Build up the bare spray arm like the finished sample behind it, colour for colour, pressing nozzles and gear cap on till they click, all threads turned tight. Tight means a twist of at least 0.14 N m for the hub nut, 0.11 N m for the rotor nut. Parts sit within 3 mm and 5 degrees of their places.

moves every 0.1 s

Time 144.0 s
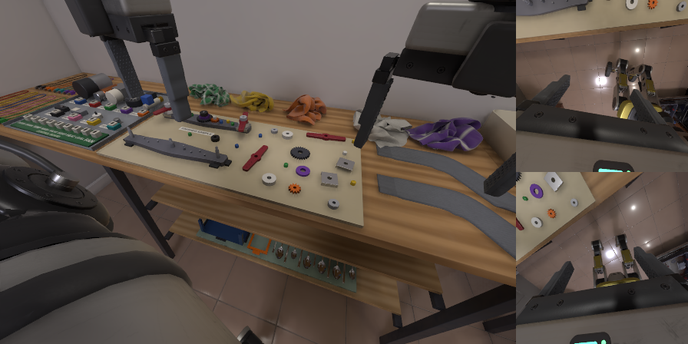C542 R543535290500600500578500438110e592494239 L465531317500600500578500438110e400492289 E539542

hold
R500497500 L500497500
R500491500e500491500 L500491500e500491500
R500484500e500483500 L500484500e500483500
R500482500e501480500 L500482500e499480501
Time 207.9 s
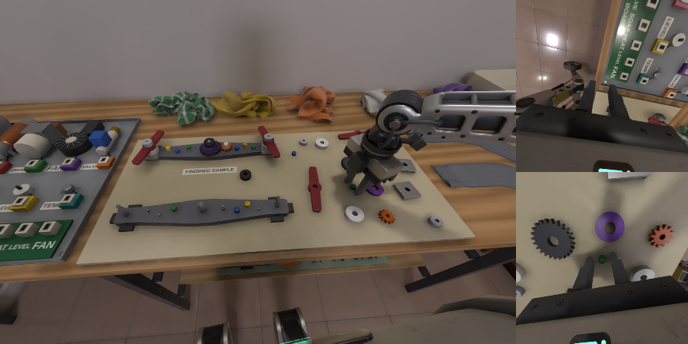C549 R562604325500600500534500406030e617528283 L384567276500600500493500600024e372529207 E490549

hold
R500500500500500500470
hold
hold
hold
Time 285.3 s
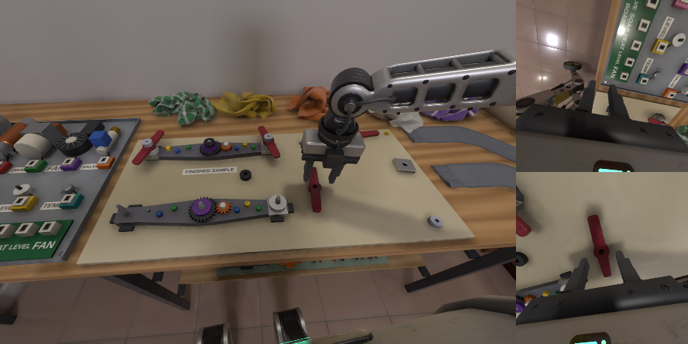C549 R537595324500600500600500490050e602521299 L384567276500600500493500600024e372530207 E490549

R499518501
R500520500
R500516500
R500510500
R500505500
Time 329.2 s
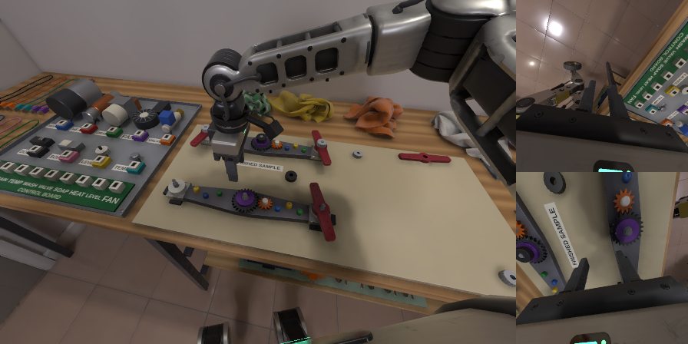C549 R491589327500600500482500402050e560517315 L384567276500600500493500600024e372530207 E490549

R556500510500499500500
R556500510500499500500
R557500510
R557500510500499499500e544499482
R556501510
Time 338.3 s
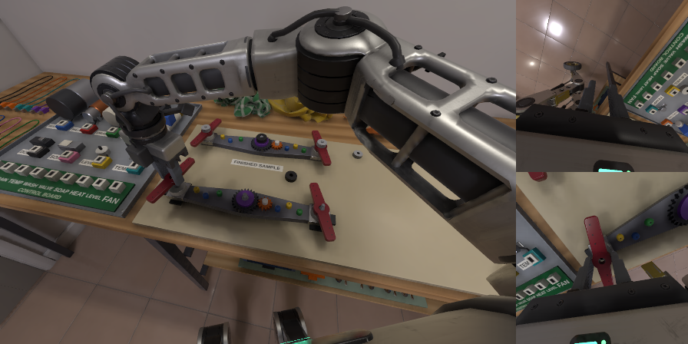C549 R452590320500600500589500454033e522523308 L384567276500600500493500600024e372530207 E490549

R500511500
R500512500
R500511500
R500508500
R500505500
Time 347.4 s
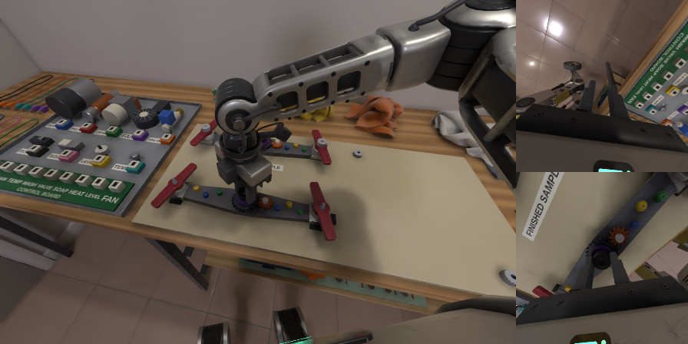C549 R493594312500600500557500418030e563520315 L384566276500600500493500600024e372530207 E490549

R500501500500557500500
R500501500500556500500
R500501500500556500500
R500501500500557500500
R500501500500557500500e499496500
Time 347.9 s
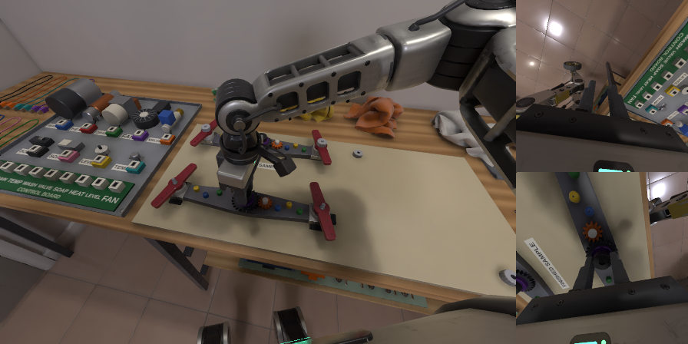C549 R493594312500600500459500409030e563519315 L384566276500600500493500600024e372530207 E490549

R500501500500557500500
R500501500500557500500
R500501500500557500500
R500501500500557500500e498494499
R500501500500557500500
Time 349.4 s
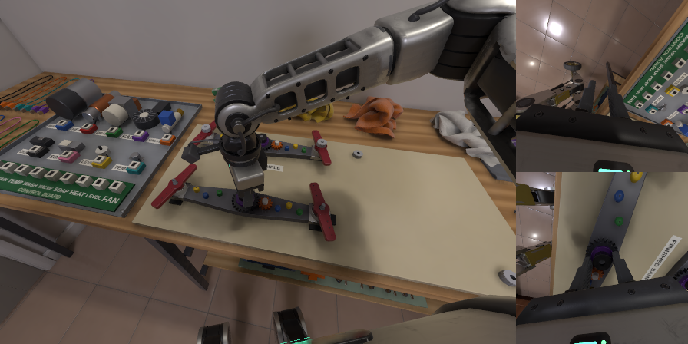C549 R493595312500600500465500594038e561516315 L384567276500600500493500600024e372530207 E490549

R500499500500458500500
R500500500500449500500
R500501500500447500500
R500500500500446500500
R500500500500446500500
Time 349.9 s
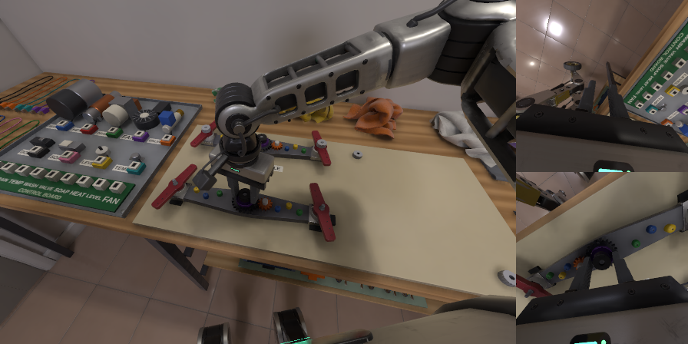C549 R493595312500600500406500533038e562518315 L384567276500600500493500600024e372530207 E490549

R500500500500446500500
R500500501500446500500e500501500
R500500501500447500500
R500500500500447500500
R500500500500446500500
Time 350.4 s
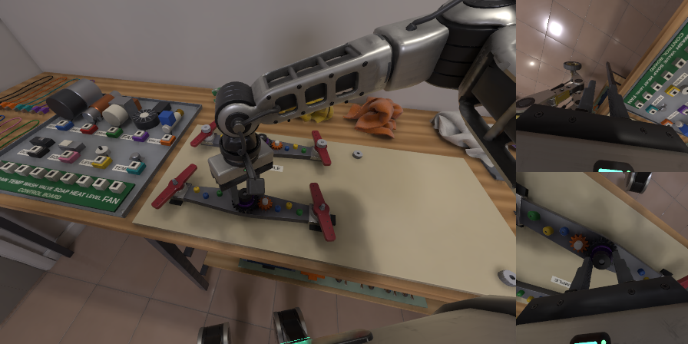C549 R493595312500600500420500440038e562519315 L384567276500600500493500600024e372530207 E490549

R500500500500446500500
R500500500500447500500e501500500
R500500500500447500500
R500500499500446500500
R500500500500446500500
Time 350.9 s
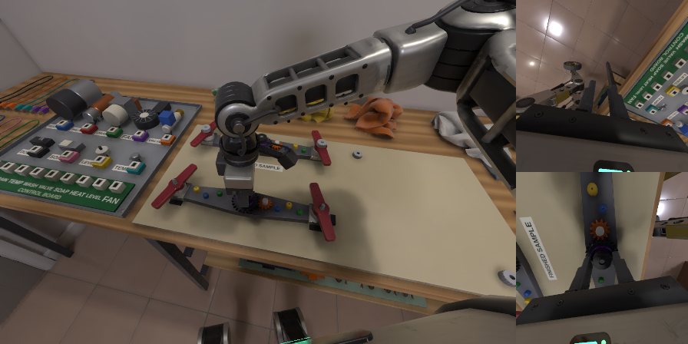C549 R493595312500600500506500400038e562520315 L384567276500600500493500600024e372530207 E490549

R500500500500446500500
R500500500500446500500
R500500500500446500500e500500500
R500500500500447500500
R500500500500447500500
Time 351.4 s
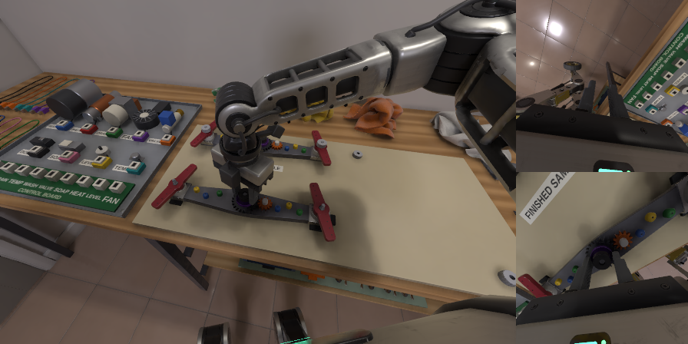C549 R493595312500600500586500449038e563521315 L384567276500600500493500600024e372530207 E490549

R500500500500446500500
R500500500500446500500
R500500500500446500500e500499500
R500500500500446500500
R500500500500446500500
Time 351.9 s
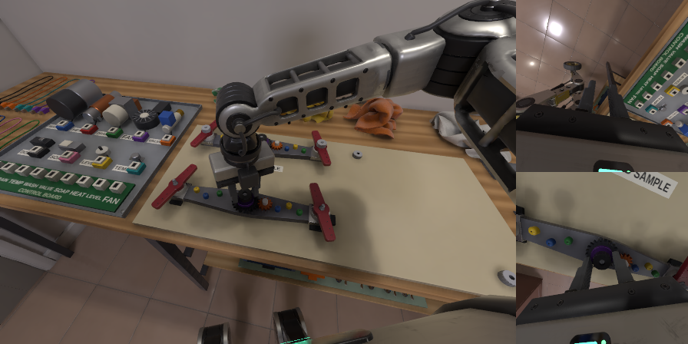C549 R493595312500600500590500544038e563522315 L384567276500600500493500600024e372530207 E490549

R500501500500447500500
R500500500500450500500
R500500500500468500500
hold
hold
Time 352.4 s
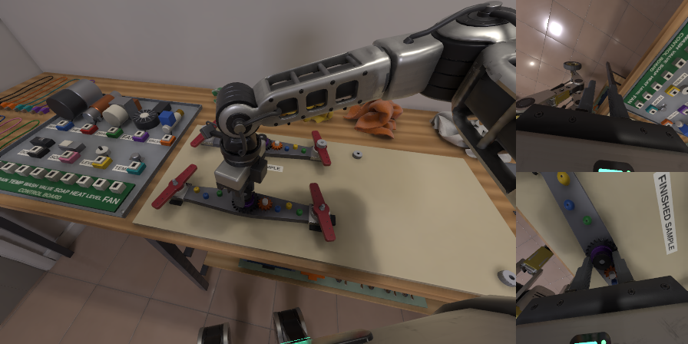C549 R493595312500600500543500590038e563524315 L384567276500600500493500600024e372530207 E490549

R500500500500500500495
hold
R500500500500500500495
R500500500500500500495
hold
R500500500500500500495
hold
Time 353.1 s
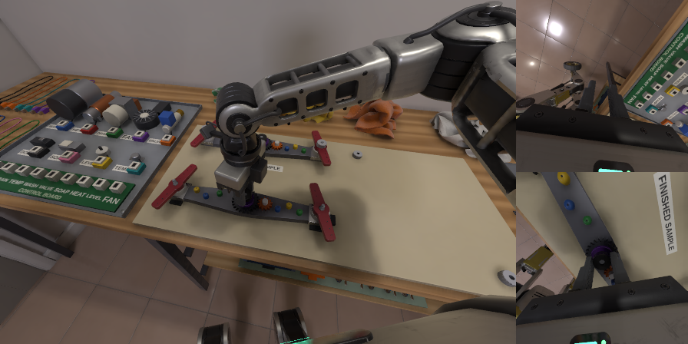C549 R493595312500600500543500590030e563524315 L384567276500600500493500600024e372530207 E490549

hold
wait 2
R500500500500522500500
R500500500500544500500e499496500
R500500500500553500500
R500500500500553500500
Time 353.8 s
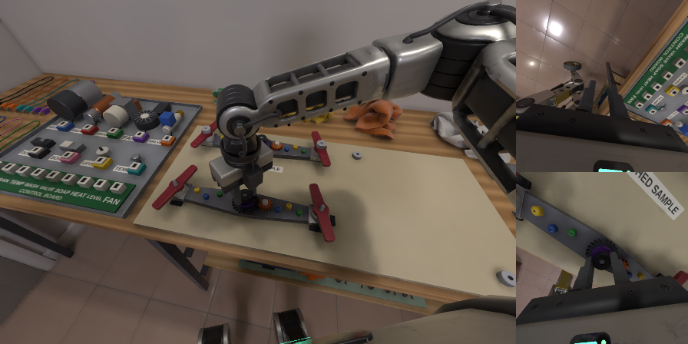C549 R493596312500600500586500551030e563523315 L384568276500600500493500600024e372530207 E490549

R500500500500554500500
R500500500500554500500e499496499
R500500500500554500500
R500500500500554500500
R500500500500554500500
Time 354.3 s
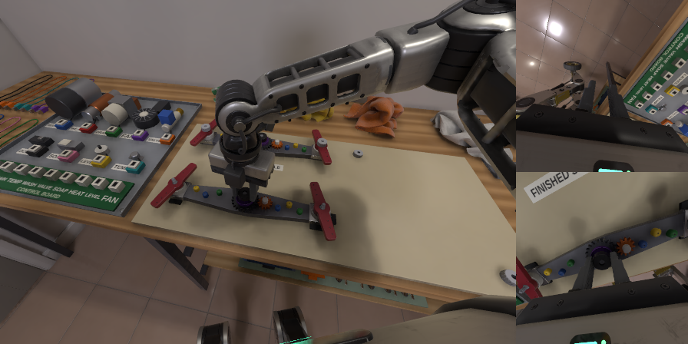C549 R493594312500600500590500456030e563521315 L384566276500600500493500600024e372530207 E490549

R500500500500553500500
R500500500500553500500
R500500500500554500500
R500500500500554500500e499496500
R500500500500554500500
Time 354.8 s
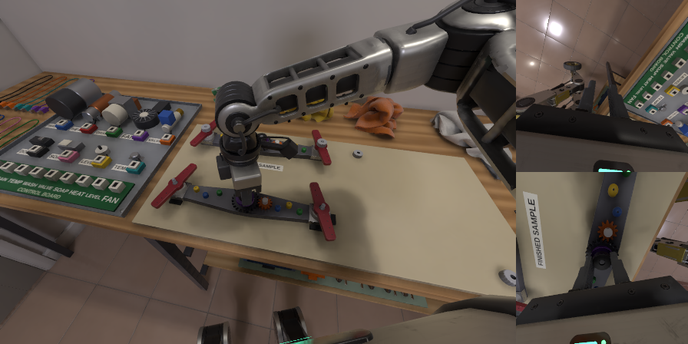C549 R493595312500600500514500401030e563521315 L384567276500600500493500600024e372530207 E490549

R500500500500554500500
R500500500500554500500
R500500500500554500500
R500500500500554500500e499497500
R500500500500554500500
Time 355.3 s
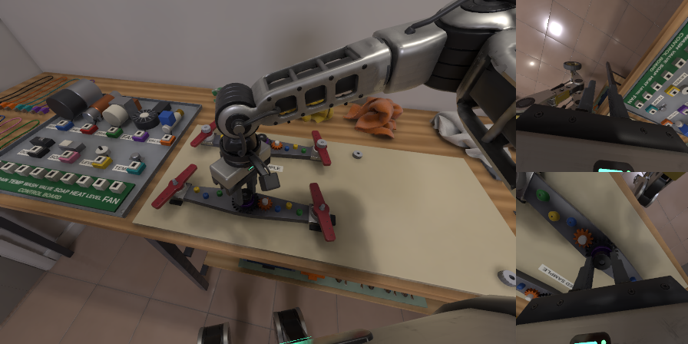C549 R493595312500600500425500434030e562520315 L384567276500600500493500600024e372530207 E490549

R500500500500553500500
R500500500500553500500e498494499
R500500500500554500500
R500500500500554500500
R500500500500554500500
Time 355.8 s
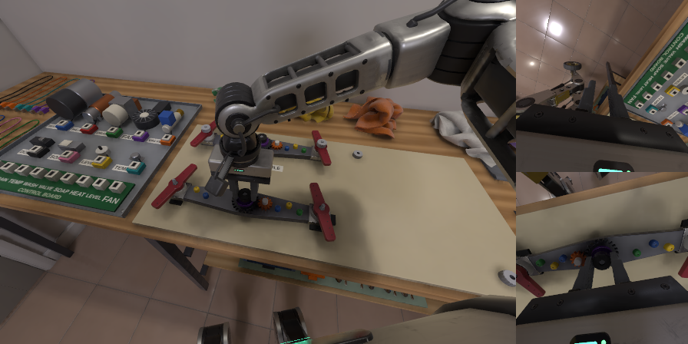C549 R493595312500600500403500525030e562518315 L384567276500600500493500600024e372530207 E490549

R500500500500554500500
R500500500500554500500
R500500500500554500500
R500500500500550500510
R500500500500532500508
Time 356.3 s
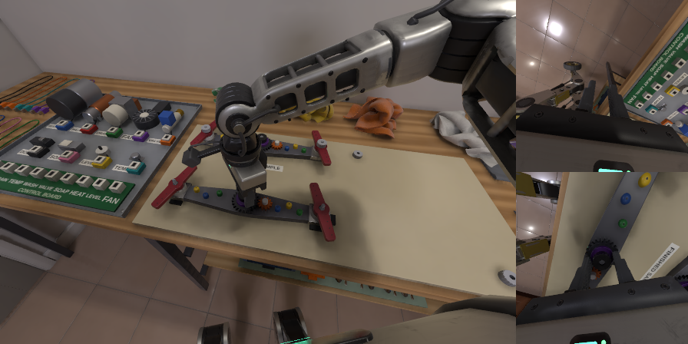C549 R493595312500600500462500593040e561517315 L384567276500600500493500600024e372530207 E490549

hold
hold
R500500500500496500500
R500500500500478500500e500499500
R500500500500458500500
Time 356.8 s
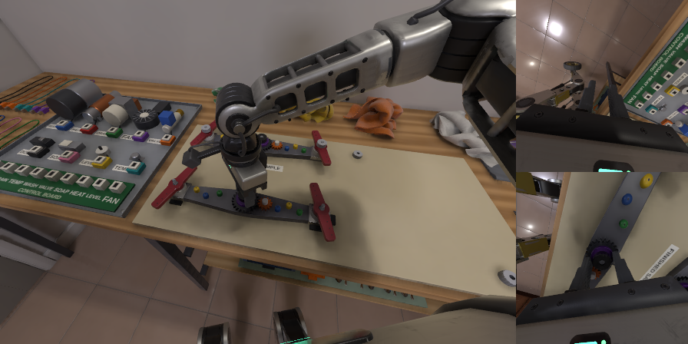C549 R493595312500600500447500585038e561517315 L384567276500600500493500600024e372530207 E490549

R500500500500448500500
R500500500500447500500
R500500500500447500500
R500500500500446500500e501500500
R500500501500446500500
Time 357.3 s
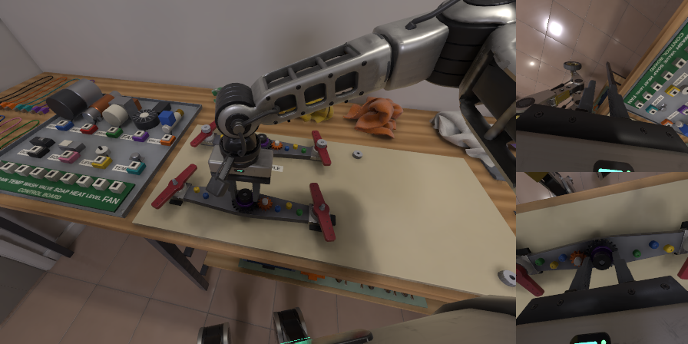C549 R493595312500600500400500504038e562518315 L384567276500600500493500600024e372530207 E490549

R500500500500446500500
R500500500500447501500
R500500500500447501500
R500500500500446500500
R500500500500446500500e499500500
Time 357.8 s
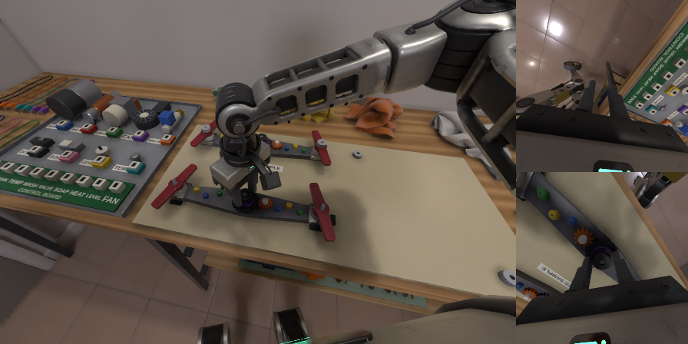C549 R493595312500600500441500419038e562520315 L384567276500600500493500600024e372530207 E490549

R500500500500446500500
R500500500500447500500
R500500500500447500500
R500500500500446500500
R500500500500446500500
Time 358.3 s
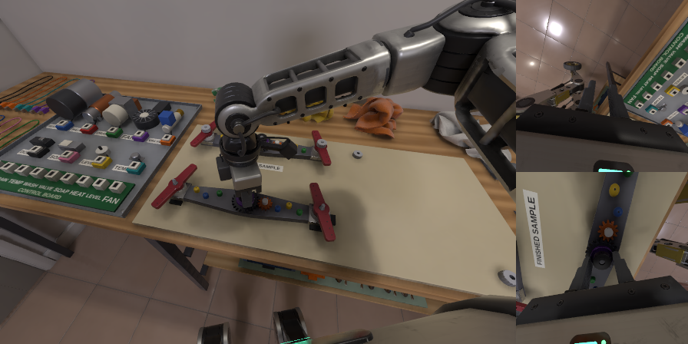C549 R493595312500600500535500406038e562521315 L384567276500600500493500600024e372530207 E490549

R500500500500446500500e501499500
R500500500500446500500
R500500500500446500500
R500500500500447500500
R500500500500447500500
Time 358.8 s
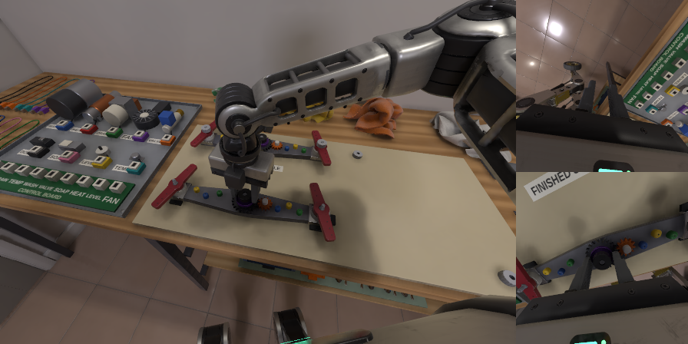C549 R493595312500600500597500476038e563522315 L384567276500600500493500600024e372530207 E490549

R500500500500446500500
R500500500500446500500e501500500
R500500500500446500500
R500500500500447500500
R500500500500447500500
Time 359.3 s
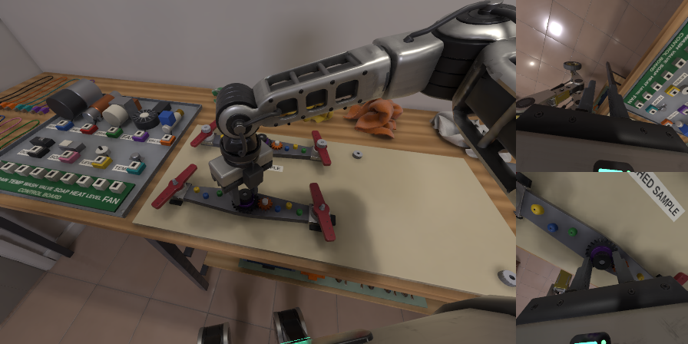C549 R493595312500600500574500568038e563523315 L384567276500600500493500600024e372530207 E490549

R500500500500450500500
R500500500500468500500e500499500
R500500500500488500500
hold
R500501500500500500495
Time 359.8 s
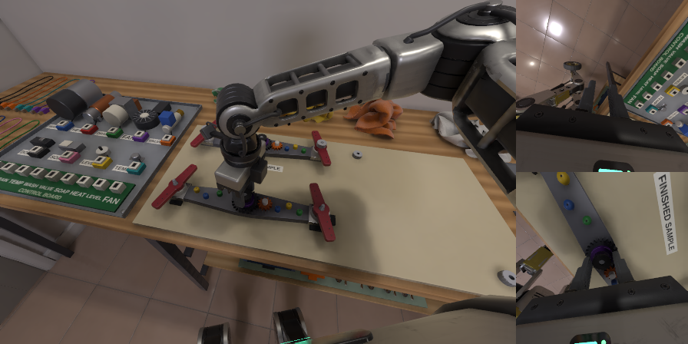C549 R493595312500600500543500590037e563523315 L384567276500600500493500600024e372530207 E490549

hold
R500500500500500500495
hold
R500500500500500500495
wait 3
R500500500500522500500
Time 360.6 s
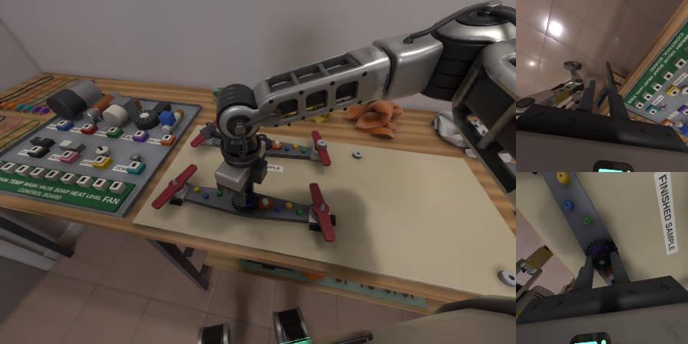C549 R493595312500600500545500589030e563523315 L384567276500600500493500600024e372530207 E490549

R500500500500544500500
R500500500500553500500e500498500
R500500500500553500500
R500500500500554500500
R500500500499554500500e500498500
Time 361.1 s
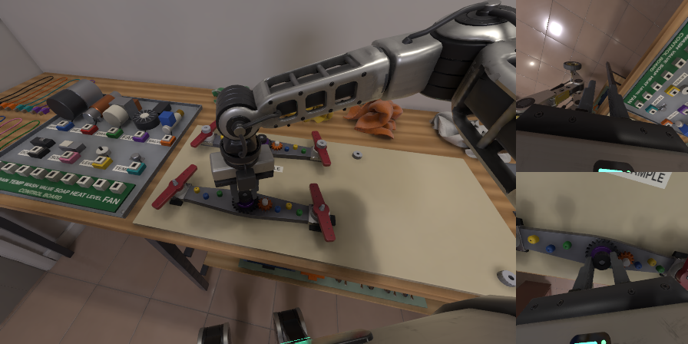C549 R493596312500600500599500514030e563523315 L384568276500600500493500600024e372530207 E490549

R500500500499554500500
R500500500500554500500
R500500500500554500500
R500500500500553500500e498495499
R500500500500553500500
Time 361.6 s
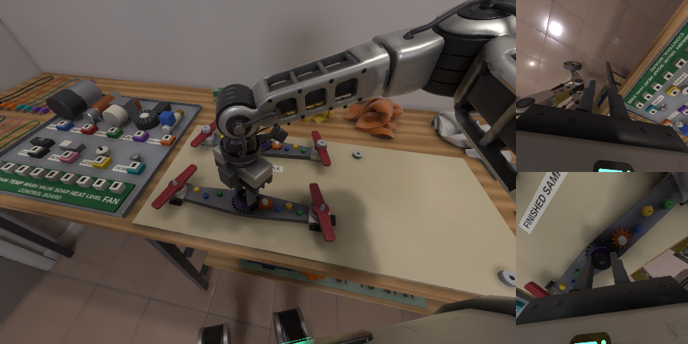C549 R493595312500600500567500425030e563521315 L384567276500600500493500600024e372529207 E490549

R500500500500554500500
R500500500500554500500
R500500500500554500500
R500500500500554500500
R500500500500554500500
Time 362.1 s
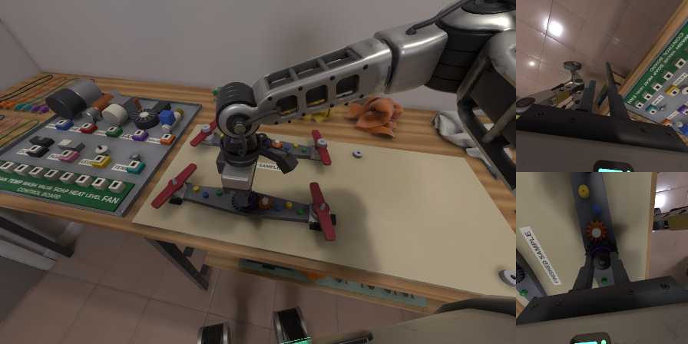C549 R493595312500600500475500403030e563520315 L384567276500600500493500600024e372530207 E490549

R500500500500553500500
R500500500500553500500e499496500
R500500500500554500500
R500500500500554500500
R500500500500554500500e498495499
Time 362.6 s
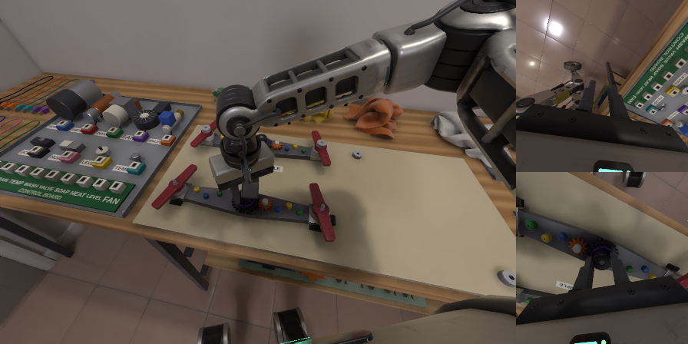C549 R493596312500600500406500467030e562520315 L384567276500600500493500600024e372530207 E490549

R500500500500554500500
R500500500500554500500
R500500500500554500500
R500500500500554500500
R500500500500554500500
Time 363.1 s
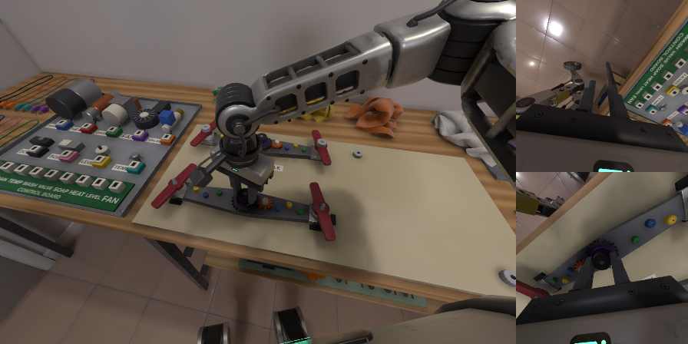C549 R493595312500600500420500561030e562518315 L384567276500600500493500600024e372530207 E490549

R500500500500553500500
R500500500500550500510
R500500500500532500508e500496500
R500500500500512500500
hold
